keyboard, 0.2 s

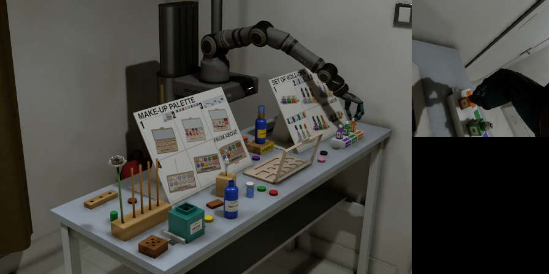R 599 652 2021, 6 100 -3, 98 -6 -19, 1, tips 13 31 104, 17 43 104, 3 48 104. Base. Camera 739, 0 34 94, 100 0 0

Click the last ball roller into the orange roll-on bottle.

> r6 s1 x1 thumb 0 -11 4 index 0 5 2 middle -1 6 2
